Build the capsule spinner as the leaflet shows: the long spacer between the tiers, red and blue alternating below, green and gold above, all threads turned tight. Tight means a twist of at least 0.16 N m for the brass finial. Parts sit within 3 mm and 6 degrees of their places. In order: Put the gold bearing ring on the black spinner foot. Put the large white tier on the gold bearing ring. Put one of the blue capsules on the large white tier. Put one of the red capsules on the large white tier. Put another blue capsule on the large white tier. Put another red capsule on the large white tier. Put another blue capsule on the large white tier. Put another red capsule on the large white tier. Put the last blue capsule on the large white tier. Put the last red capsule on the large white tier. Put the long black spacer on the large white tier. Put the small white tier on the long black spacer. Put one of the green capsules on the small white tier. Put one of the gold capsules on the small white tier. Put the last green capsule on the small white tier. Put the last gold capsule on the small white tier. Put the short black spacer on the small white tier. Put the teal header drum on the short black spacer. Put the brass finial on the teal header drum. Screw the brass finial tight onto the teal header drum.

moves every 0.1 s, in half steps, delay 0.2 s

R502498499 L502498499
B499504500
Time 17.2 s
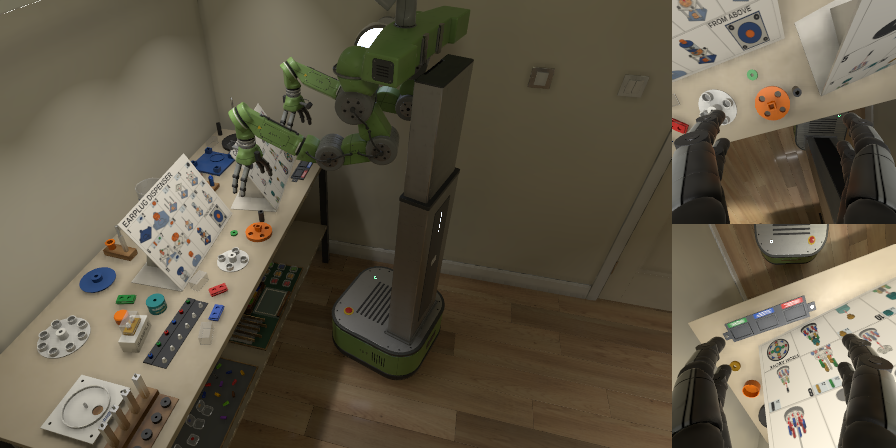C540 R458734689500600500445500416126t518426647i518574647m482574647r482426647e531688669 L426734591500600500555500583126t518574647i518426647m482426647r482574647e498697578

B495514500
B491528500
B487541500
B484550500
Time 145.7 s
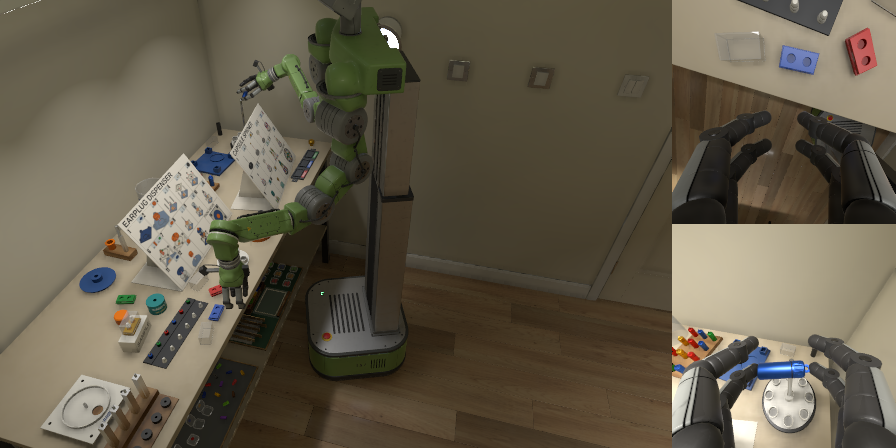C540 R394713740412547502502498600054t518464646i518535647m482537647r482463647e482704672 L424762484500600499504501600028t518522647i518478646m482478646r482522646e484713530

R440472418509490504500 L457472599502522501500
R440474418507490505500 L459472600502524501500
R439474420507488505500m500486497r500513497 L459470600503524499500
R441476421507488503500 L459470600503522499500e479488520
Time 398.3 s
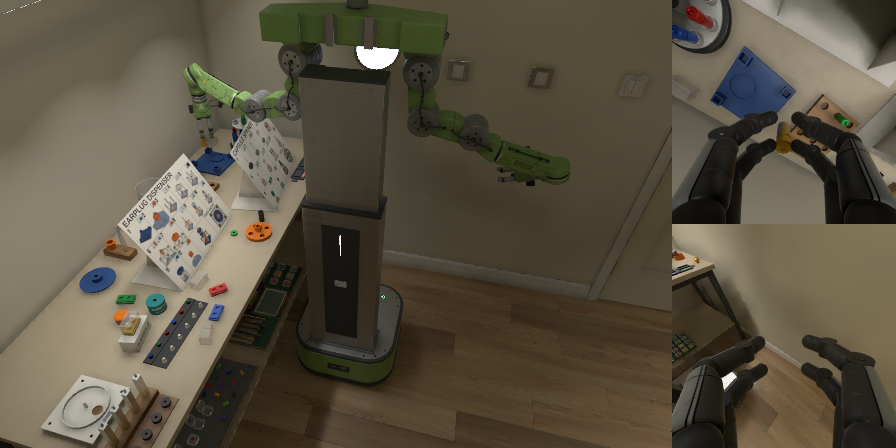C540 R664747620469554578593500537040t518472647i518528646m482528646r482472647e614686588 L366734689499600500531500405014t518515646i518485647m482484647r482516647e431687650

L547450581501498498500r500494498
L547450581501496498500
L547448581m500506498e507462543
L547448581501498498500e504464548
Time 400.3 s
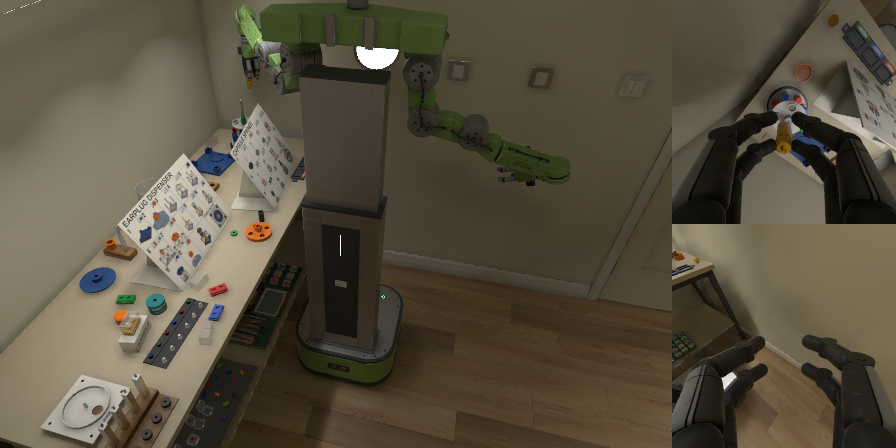C540 R664747620469554578593500537040t518472647i518528646m482528646r482472647e614686588 L406709756500600500541500409014t518515646i518485647m482484647r482516647e441660688

L498600475500496500500
L499588478502496501500
L499564484
L499538488m500508498
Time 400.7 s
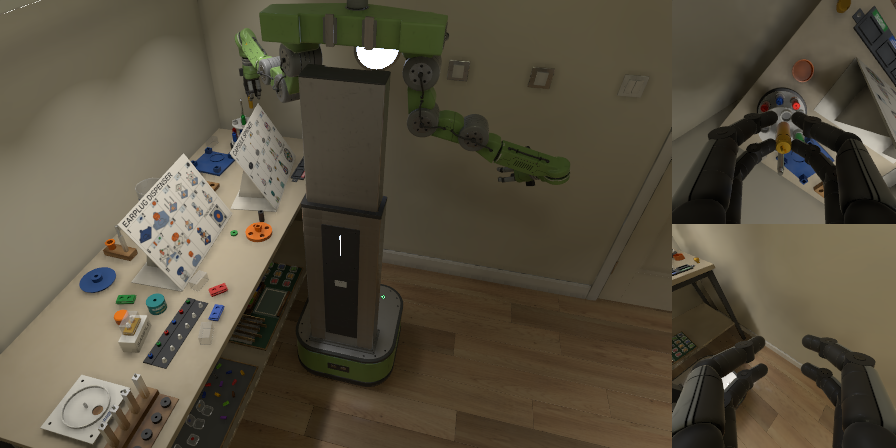C540 R664747620469554578593500537040t518472647i518528646m482528646r482472647e614686588 L406730751500600500544499410014t518515646i518485647m482484647r482516647e442672683

L499518493r500492497
hold
hold
L501498498
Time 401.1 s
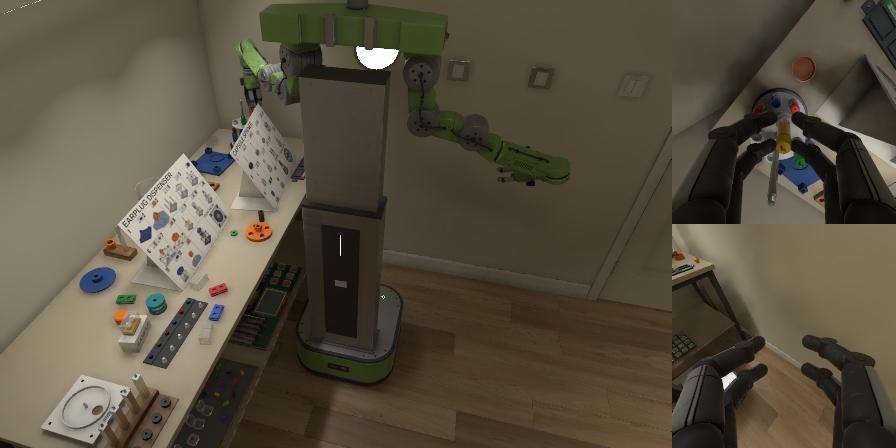C540 R664747620469554578593500537040t518472647i518528646m482528646r482472647e614686588 L406735750500600500544500410014t518515646i518485647m482484647r482516647e442676682

hold
Lm500509497
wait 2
L500498496
hold
Lm500509496r500491497
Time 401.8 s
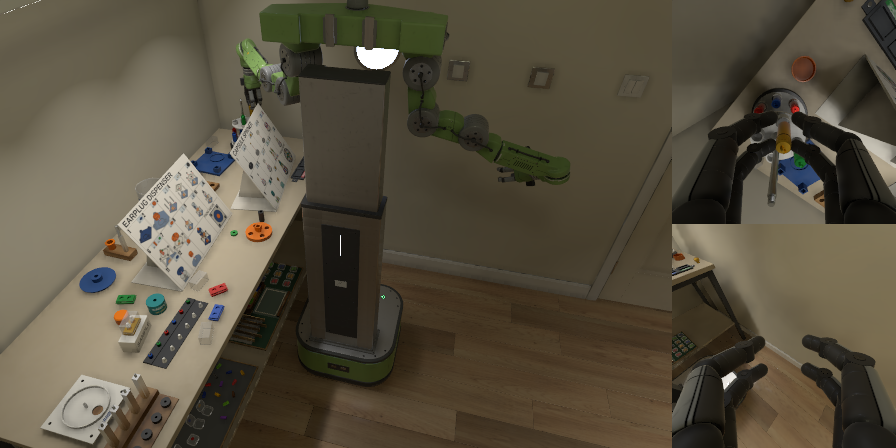C540 R664747620469554578593500537040t518472647i518528646m482528646r482472647e614686588 L406735750500600500544500410014t518515646i518485647m482484647r482516647e442676682

hold
hold
hold
hold
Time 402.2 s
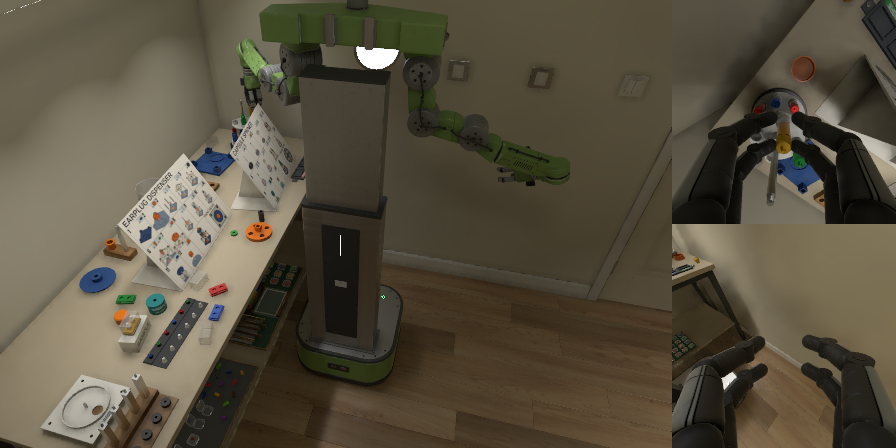C540 R664747620469554578593500537040t518472647i518528646m482528646r482472647e614686588 L406735750500600500544500410014t518515646i518485647m482484646r482516647e442676681

L496502498m500509497
L496506500
L496510500
L496512500
L496516498
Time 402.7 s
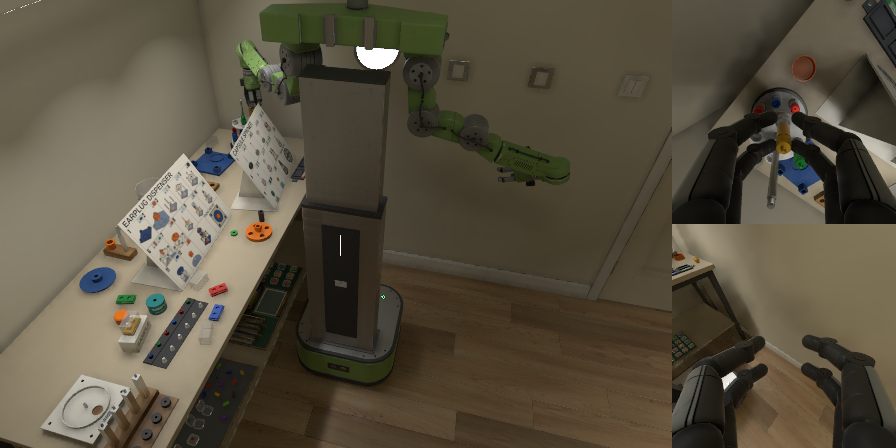C540 R664747620469554578593500537040t518472647i518528646m482528646r482472647e614686588 L406736750500600500544500410014t518515646i518485647m482484646r482516647e442676682

L499518497t500498500i500503500m500505499r500495499
L501518498t500495500i500505500m500501500r500498500
L499516497i500505500m500501500r500499500
L499510493500502500500t500495501i500505500m500501500
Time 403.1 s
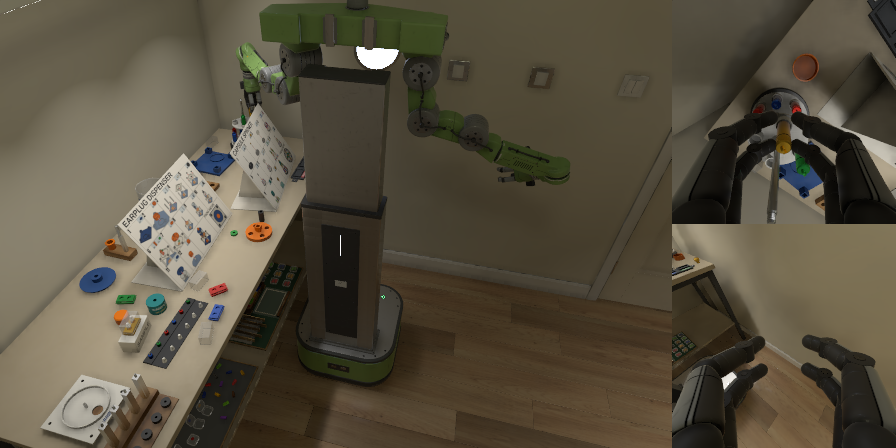C540 R664747620469554578593500537040t518472647i518528646m482528646r482472647e614686588 L405740750500600500544500410010t518514646i518487647m482484647r482516647e442677682

L500504487500506500500t500495500i500505499r500499499
L500500476500512500500t500495500i500505500m500501499
L501498470500516500500t500498499i500502499m500504499r500496499
L499498473500514500500t500496498i500507497m500510497r500489497
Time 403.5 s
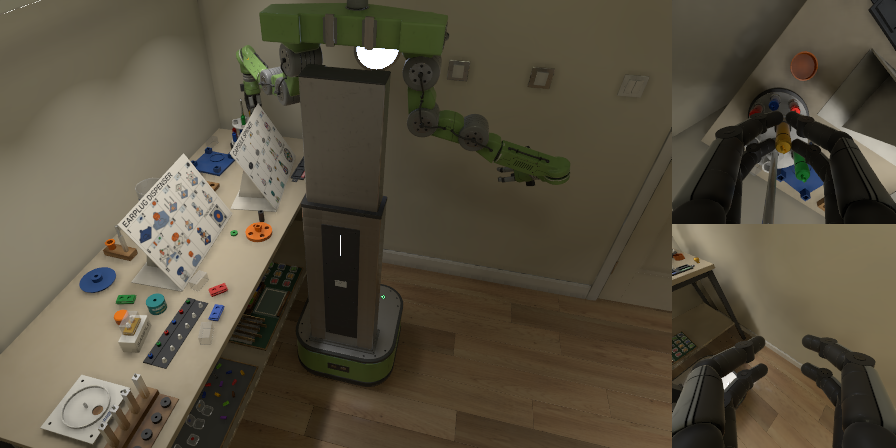C540 R664747620469554578593500537040t518472647i518528646m482528646r482472647e614686588 L405742748500600500540500408000t518507647i518492646m482483647r482517647e442679680

L497500483500510500500t500494496i500510495m500513495r500486495
L497500492t500499498i500504497m500509496r500491496
Lt500509500i500492500m500500499r500500499
Lt500515501i500485501m500495500r500506500
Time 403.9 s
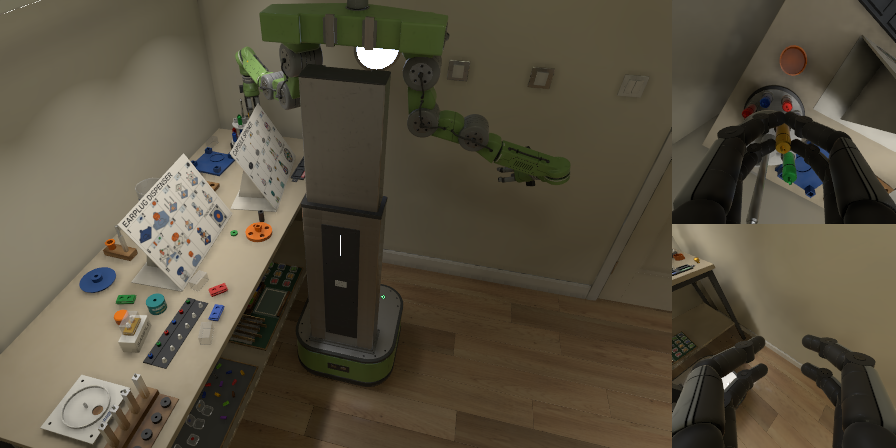C540 R664747620469554578593500537040t518472647i518528646m482528646r482472647e614686588 L405742744500600500533500406000t518507646i518494645m482484647r482515647e443682677

L499498497i500484502m500494500r500507500
Lm500494500r500507500
Lt500503500m500497500r500503500
Lm500499500
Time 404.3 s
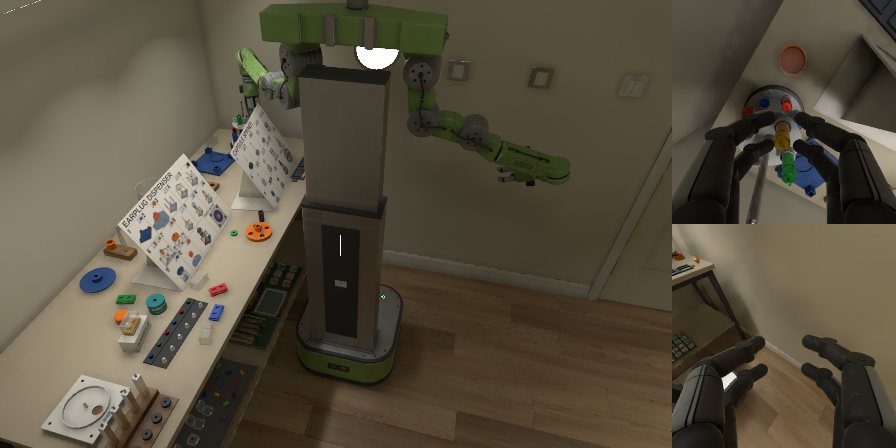C540 R664747620469554578593500537040t518472647i518528646m482528646r482472647e614686588 L405742744500600500533500406025t518521647i518480647m482479647r482521647e443682677

hold
hold
L500492500
L501482498
L499462497
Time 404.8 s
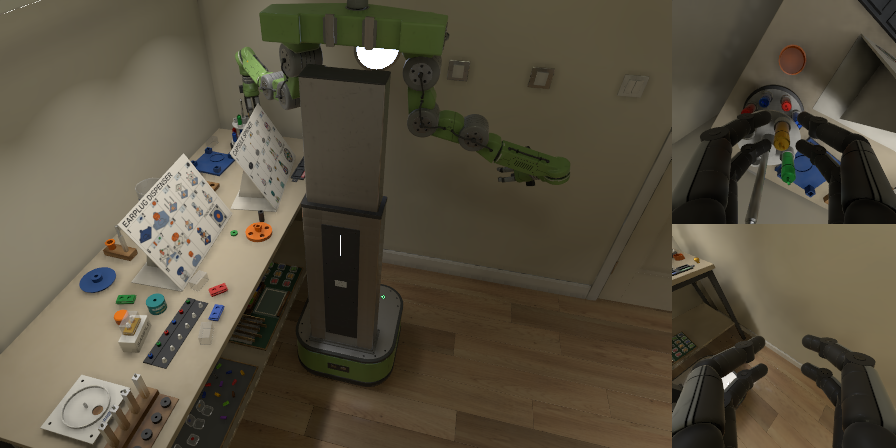C540 R664747620469554578593500537040t518472647i518528646m482528646r482472647e614686588 L405741744500600500533500406028t518522646i518478647m482478647r482522647e443681677

L499446497
L498428499
L499418497
L499412497
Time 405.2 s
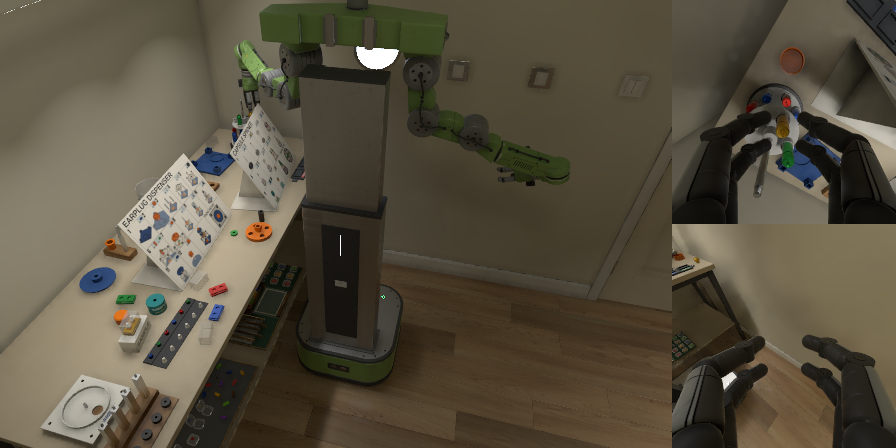C540 R664747620469554578593500537040t518472647i518528646m482528646r482472647e614686588 L405731744500600500533500406028t518522646i518478647m482478647r482522647e443677677

L499414497
L498430499
L498452499
L499476497
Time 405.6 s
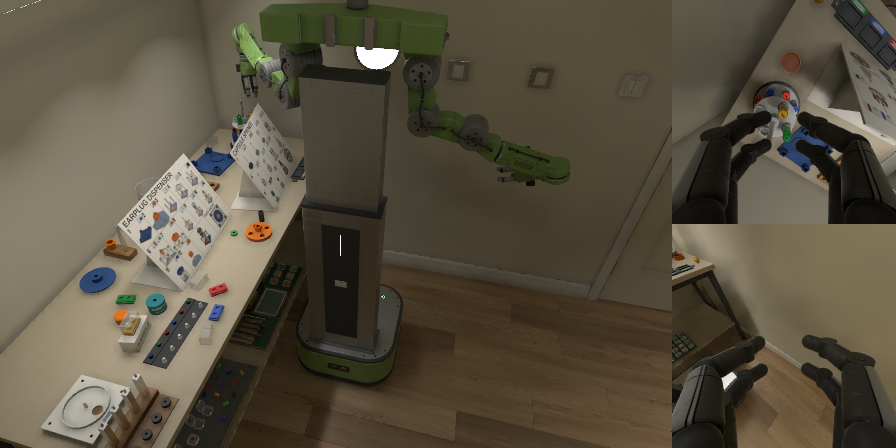C540 R664747620469554578593500537040t518472647i518528646m482528646r482472647e614686588 L405714744500600500533501406028t518522646i518478647m482478647r482522647e442668678

hold
hold
hold
hold
B491500505
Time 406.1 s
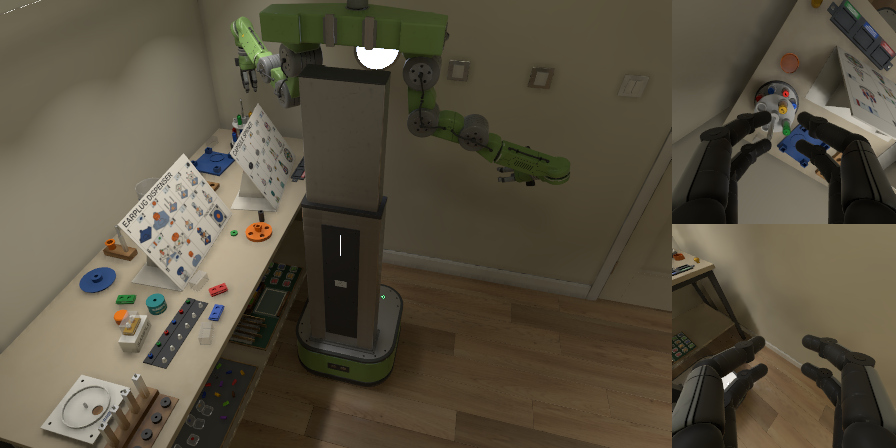C540 R664747620469554578593500537040t518472647i518528646m482528646r482472647e614686588 L405711744500600500533500406028t518522646i518478647m482478647r482522647e442665678

B477501512
B461501521
B451501526
L493494483 B446500528
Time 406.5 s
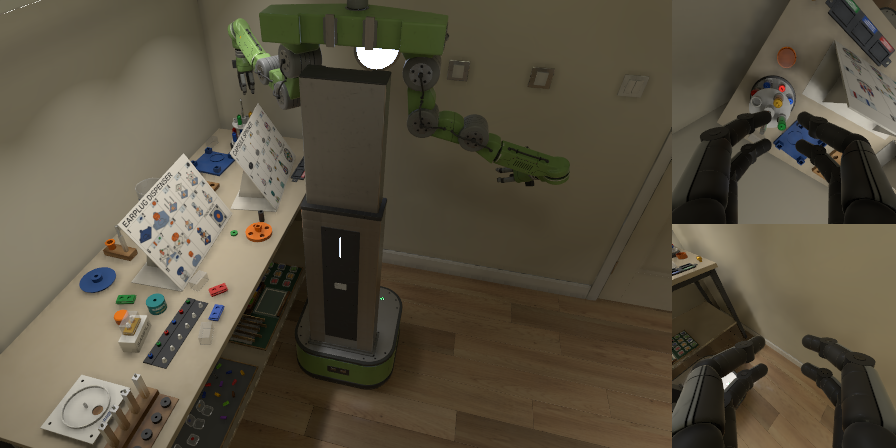C540 R662748619466554577592500540040t518472647i518528646m482528646r482472647e612686583 L399712734500600499536499407028t518522646i518478647m482478647r482522647e437665668

B449500526
B460500520
B477501512
B489501506
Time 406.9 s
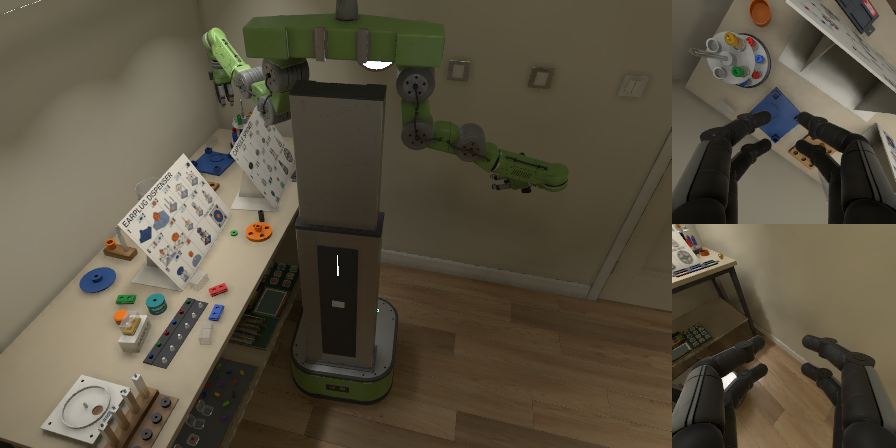C540 R653746606461553575588499547040t518472647i518528646m482528646r482472647e607686570 L382711701500600501543501410028t518522646i518478647m482478647r482522647e426665643

B487502509
B473504517
B458506525
B448507529
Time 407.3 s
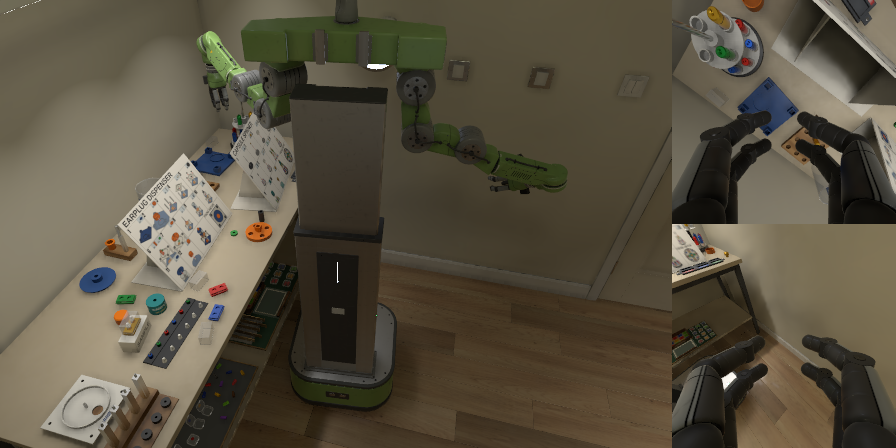C540 R651748608458555573587501549040t518472647i518528646m482528646r482472647e605686567 L378713697499600498545499411028t518522646i518478647m482478647r482522647e422665633

B446507530
B452506527
B465505520
B482502510
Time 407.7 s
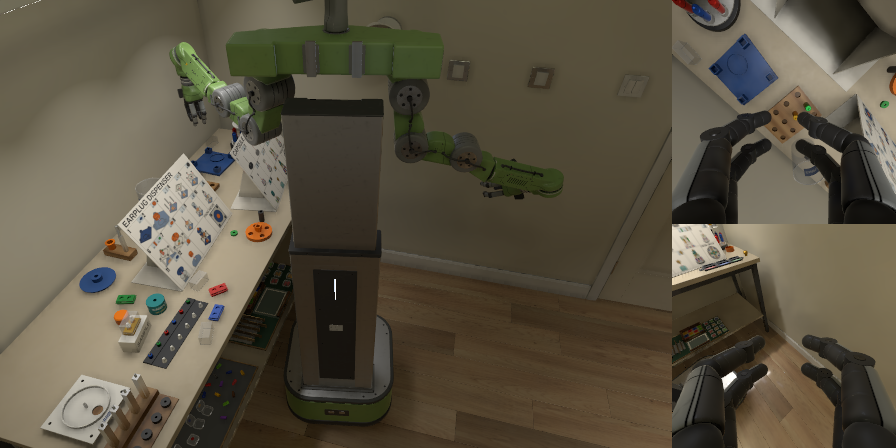C540 R640746594453553570583499556040t518472647i518528646m482528646r482472647e598686554 L359711658500600501553501415028t518522646i518478647m482478647r482522647e411665605

hold
hold
hold
hold
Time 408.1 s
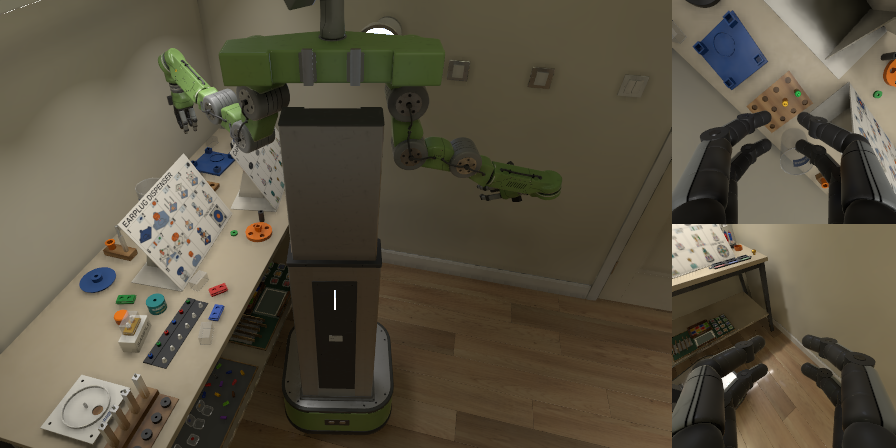C540 R639747596451554569582500558040t518472647i518528646m482528646r482472647e597686552 L358712656500600500554500416028t518522646i518478647m482478647r482522647e409665600

hold
hold
hold
hold
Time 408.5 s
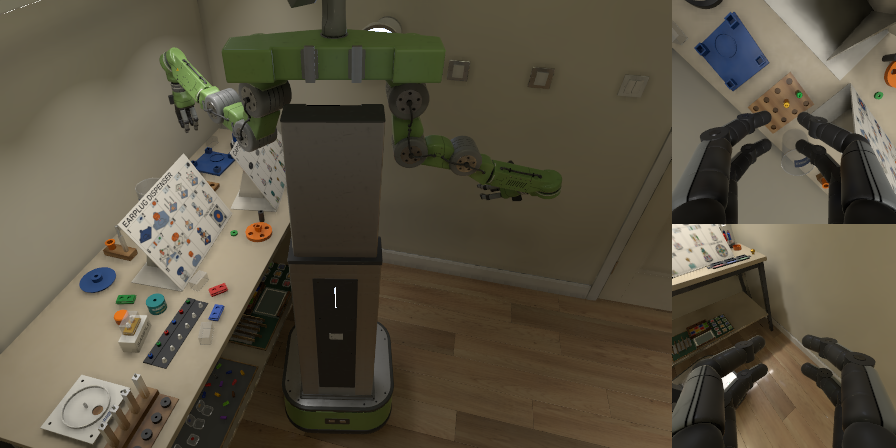C540 R639746594451554569582500558040t518472647i518528646m482528646r482472647e597686551 L358711654500600500554500416028t518522646i518478647m482478647r482522647e409665599

hold
hold
L502514494501504498500
L505534487501510496500
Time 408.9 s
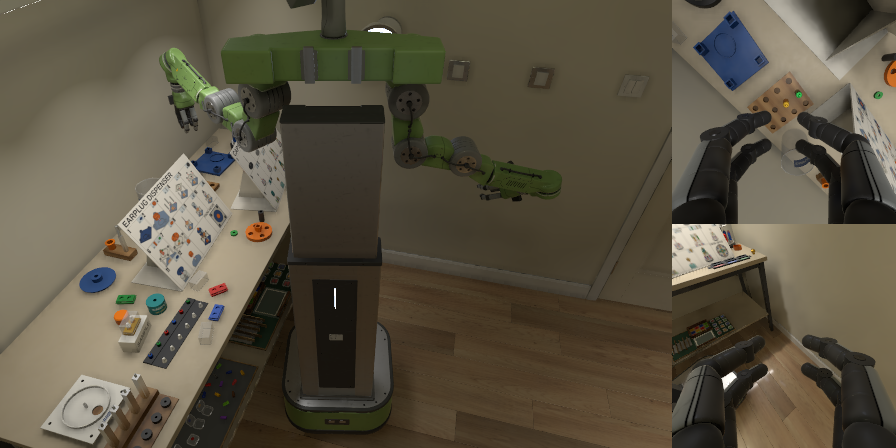C540 R639747595451554569582500558040t518472647i518528646m482528646r482472647e597686551 L358712655500600500554500416028t518522646i518478647m482478647r482522647e409665600

L510562480503518492500
L516582480503524490500
L519598479504528488500
L519600479504530488500
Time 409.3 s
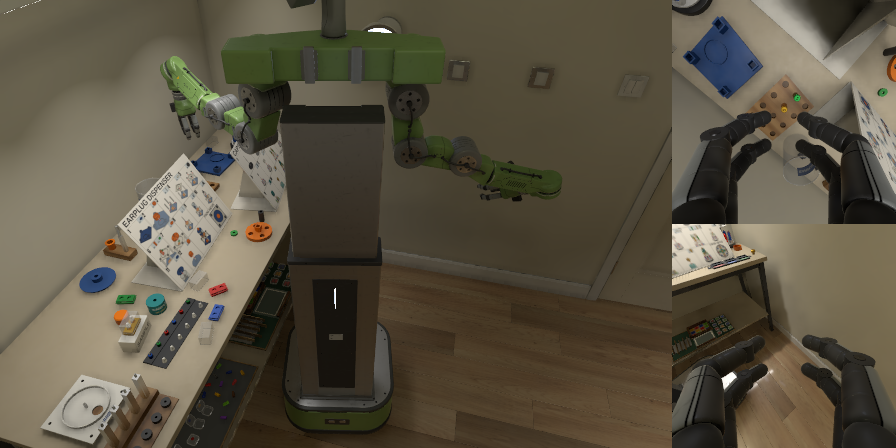C540 R639747594451554569582500558040t518472647i518528646m482528646r482472647e597686551 L360723652505600501544499410028t518522646i518478647m482478647r482522647e410673597

L520600478504530488500
L519598476504528488500
L517598478506528489500
L516592480506526489500
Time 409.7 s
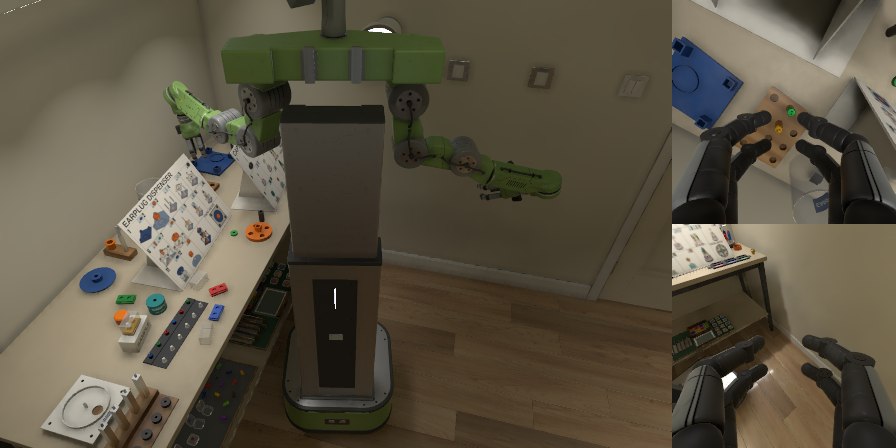C540 R639747595451554569582500558040t518472647i518528646m482528646r482472647e597686551 L365744648514599501524498403028t518522646i518478647m482478647r482522647e411683593

L512572481503520492500
L508548486502514494500
L505526494502508497500
L502510497
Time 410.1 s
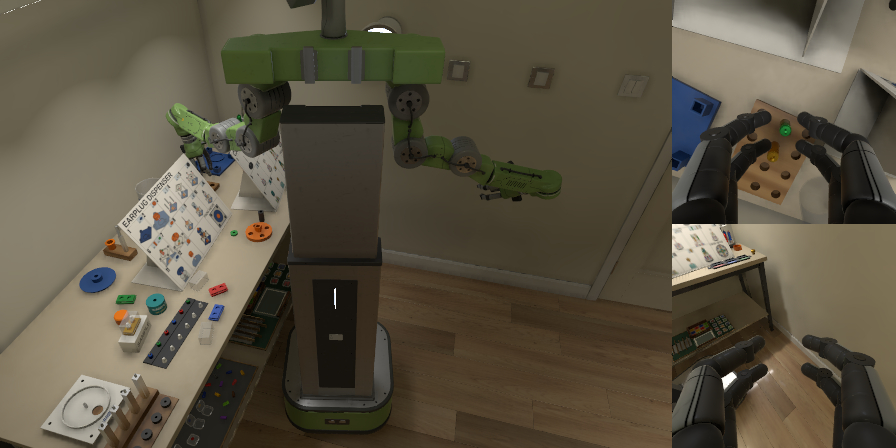C540 R639747595451554569582500558040t518472647i518528646m482528646r482472647e597686551 L367760645521598501508499400028t518522646i518478647m482478647r482522647e411689592

hold
hold
hold
hold
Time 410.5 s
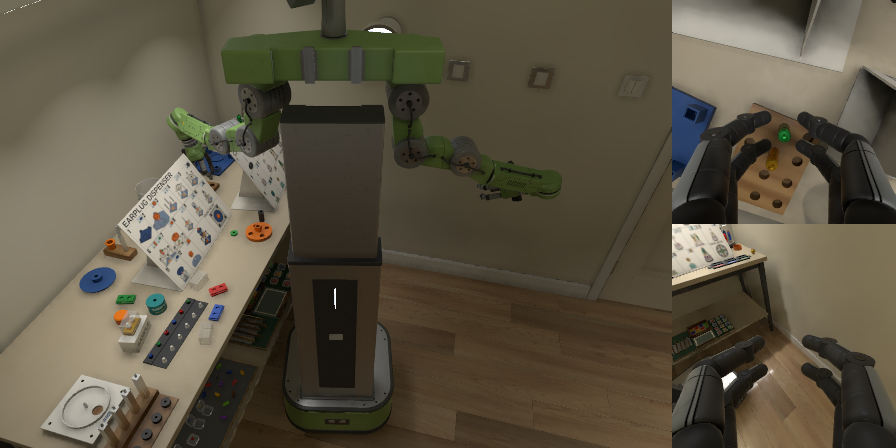C540 R639747595451554569582500558040t518472647i518528646m482528646r482472647e597686551 L368761644521598501507500400028t518522646i518478647m482478647r482522647e411689592

L498506499
L497514498
L498524496499500502500
L498532496
L500534497
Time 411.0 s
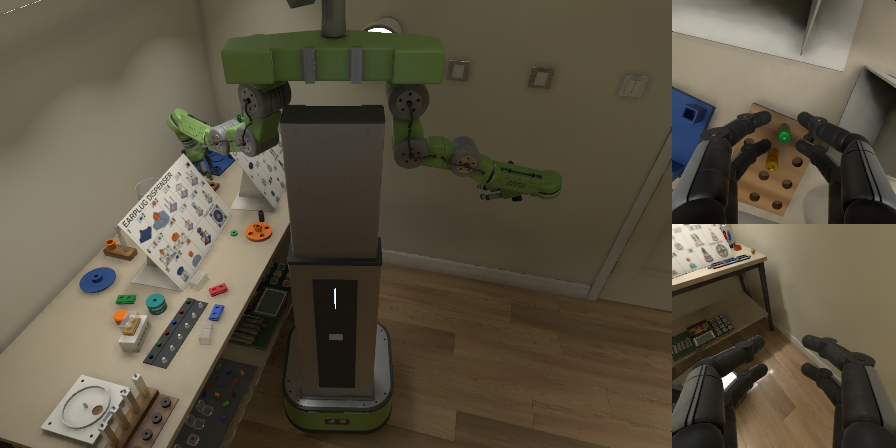C540 R639747595451554569582500558040t518472647i518528646m482528646r482472647e597686551 L367763644521598501507500400028t518522646i518478647m482478647r482522647e410690592

L500528497502500501500
L500518497
L500510497
L501504498
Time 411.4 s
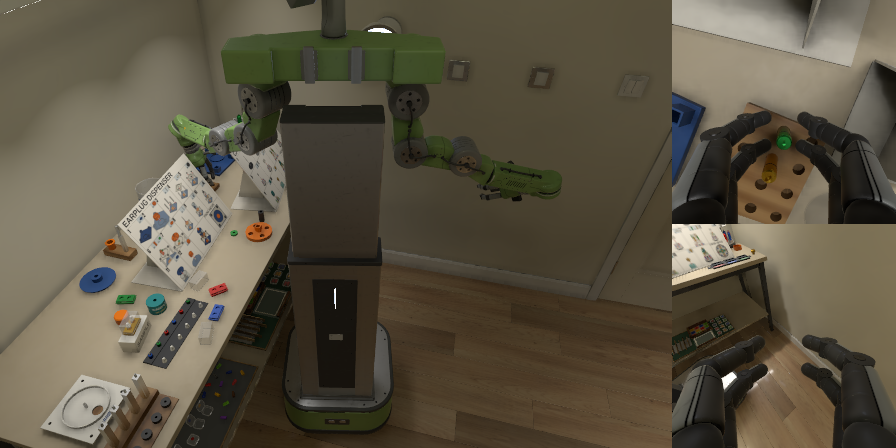C540 R639747595451554569582500558040t518472647i518528646m482528646r482472647e597686551 L367770644520598501507500400028t518522646i518478647m482478647r482522647e410691593

L501502498
hold
Lt500497500i500503500m500503500r500497500
Lt500495500i500505500m500505500r500495500
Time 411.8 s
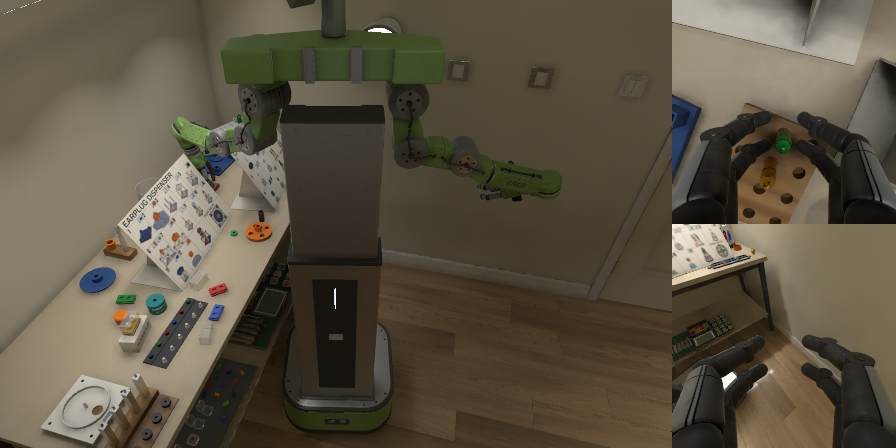C540 R639747595451554569582500558040t518472647i518528646m482528646r482472647e597686551 L367771644520598501507500400028t518522646i518478647m482478647r482522647e410692593

Li500506500
Lt500496500i500505500m500505500r500495500
Lt500497499i500506498m500505498r500495498
Lt500490496i500514494m500514494r500486494
Lt500485494i500521490m500522490r500478490
